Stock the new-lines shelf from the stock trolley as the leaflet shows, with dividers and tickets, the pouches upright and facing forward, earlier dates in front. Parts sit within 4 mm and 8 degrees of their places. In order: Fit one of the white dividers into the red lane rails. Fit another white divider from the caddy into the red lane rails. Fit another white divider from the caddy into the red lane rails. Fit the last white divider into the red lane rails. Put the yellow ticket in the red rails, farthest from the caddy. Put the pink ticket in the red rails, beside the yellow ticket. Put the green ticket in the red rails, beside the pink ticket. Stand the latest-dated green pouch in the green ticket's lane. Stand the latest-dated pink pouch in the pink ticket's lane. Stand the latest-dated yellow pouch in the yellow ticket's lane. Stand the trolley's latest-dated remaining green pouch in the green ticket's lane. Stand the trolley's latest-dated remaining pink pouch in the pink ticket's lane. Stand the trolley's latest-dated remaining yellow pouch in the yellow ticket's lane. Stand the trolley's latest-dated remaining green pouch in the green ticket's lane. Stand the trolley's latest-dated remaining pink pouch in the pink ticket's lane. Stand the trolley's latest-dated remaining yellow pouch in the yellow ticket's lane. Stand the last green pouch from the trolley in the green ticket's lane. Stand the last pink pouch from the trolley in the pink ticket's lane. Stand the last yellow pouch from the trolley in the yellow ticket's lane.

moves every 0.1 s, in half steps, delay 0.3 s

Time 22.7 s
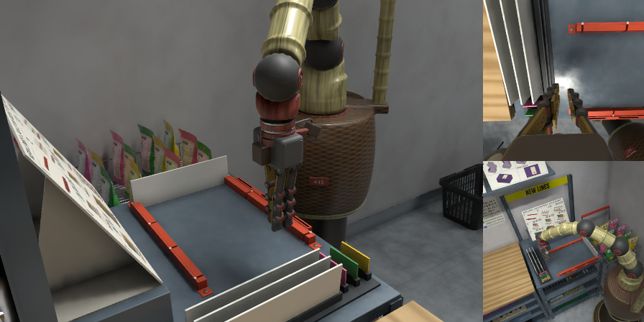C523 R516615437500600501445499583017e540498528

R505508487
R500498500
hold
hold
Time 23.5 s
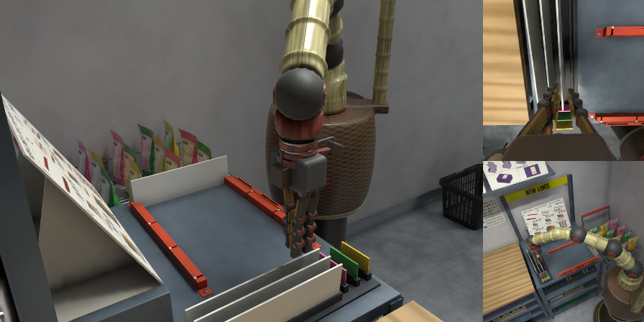C523 R520618427500600500444500583017e541506522

hold
R497496503
hold
hold
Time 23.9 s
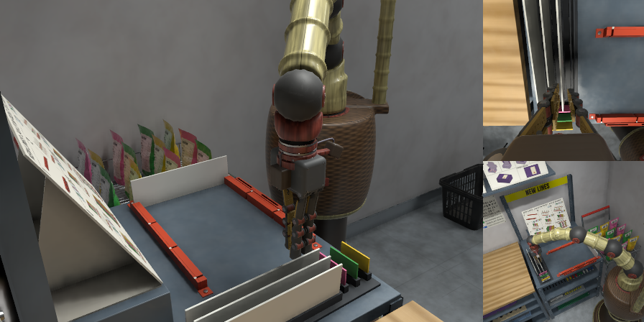C523 R520618427500600500444500583017e541506522

R500514503
R500532503
R500544503
R500536500
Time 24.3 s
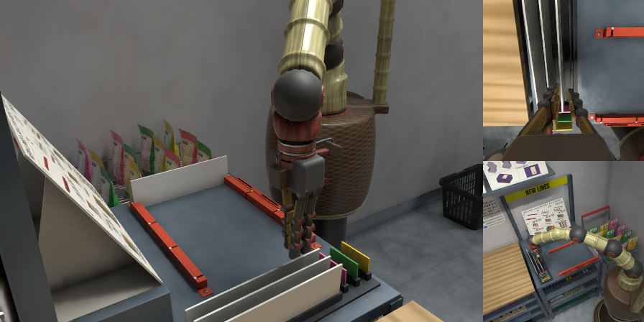C523 R519619427500600500444500583017e541506522

R500522503
hold
hold
R500494503499500499483
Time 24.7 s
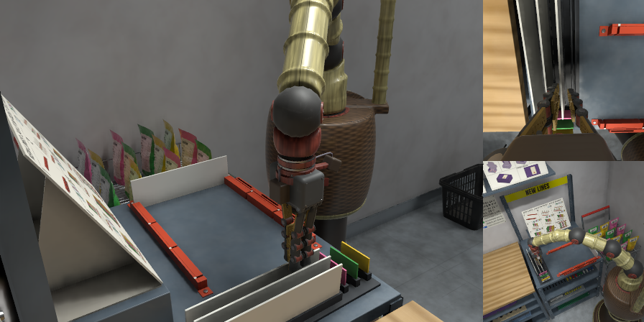C523 R519627427500600501444499583017e540510519

hold
R499498501500500500500
hold
R500496503
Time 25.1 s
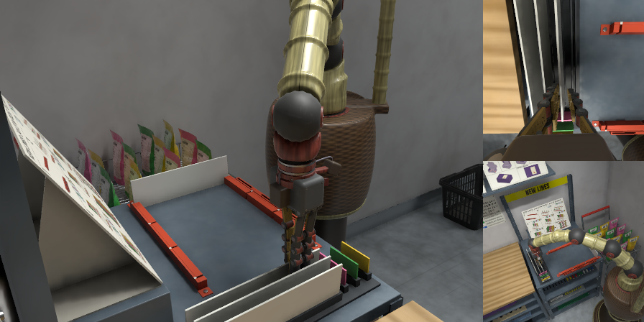C523 R520627427500600500444500583016e540510520

hold
hold
hold
R500492503
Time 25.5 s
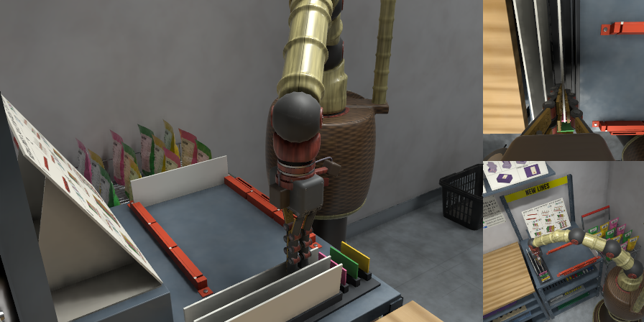C523 R519627427500600500444500583003e540510520

R500472503
R498448504
R495420513
R492412529
R481432559
